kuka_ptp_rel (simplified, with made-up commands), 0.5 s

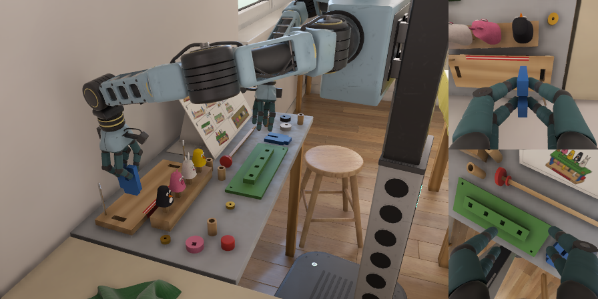R joints 97 30 -120 121 -99 50 -34, 340 -25 113, -2 24 -97, 58 -79 -20, 78, tips 19 -47 131, 19 47 131, -19 47 131, -19 -47 131. L joints 90 69 -105 76 -80 74 103, 491 455 142, 0 -11 -99, -14 98 -11, 6, tips 18 11 130, 19 -12 130, -19 -12 131, -19 11 131. Torso joints 722. Base. Camera -159 1012 631, 47 -75 -47, -85 -52 -3

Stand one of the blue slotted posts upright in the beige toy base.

R: PTP_REL {A1 -2.84, A2 9.83, A3 -6.28, A4 3.48, A5 -10.05, A6 7.09, A7 21.77}
R: GRIP(78.0)
L: PTP_REL {A1 -0.40, A2 -2.13, A3 -1.80, A4 -3.10, A5 -1.37, A6 -0.94, A7 -0.31}
L: GRIP(0.0)
